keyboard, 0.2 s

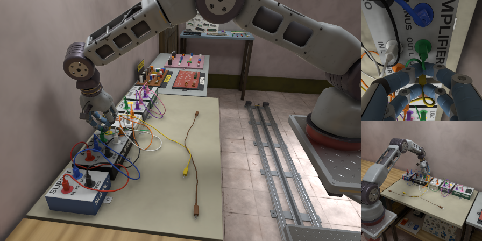R -250 413 694, 4 95 32, -99 0 11, 0, tips 18 -3 145, 18 5 145, -18 9 147, -18 -7 146. Base. Camera 514, 1 49 87, 100 -2 0

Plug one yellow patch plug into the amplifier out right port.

> a3 w1
